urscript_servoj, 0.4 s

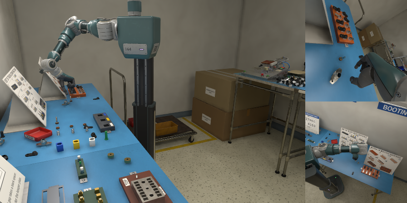R joints 77 119 -123 108 -88 84 -10, 35 -482 986, 4 24 -97, -99 15 0, 17, tips 15 24 125, 15 69 126, 6 43 74, -10 40 66, -21 39 59. Torso joints 881. Base. Camera 1281 463 1389, -91 -27 -30, -29 96 1
servoj([1.3406, 2.0776, -2.1413, 1.8920, -1.5367, 1.4668, -0.1732])
rq_move(211)
set_thumb([0.015, 0.024, 0.125])
set_index([0.015, 0.069, 0.126])
set_middle([0.006, 0.043, 0.074])
set_ring([-0.010, 0.040, 0.066])
set_little([-0.021, 0.039, 0.059])
set_torso([0.881])
set_base([0.000, 0.000, 0.0000])

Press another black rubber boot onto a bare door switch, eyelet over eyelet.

servoj([1.4641, 1.9738, -2.0921, 1.9081, -1.2235, 1.4164, 0.4844])
rq_move(210)
set_index([0.015, 0.068, 0.125])
set_torso([0.880])
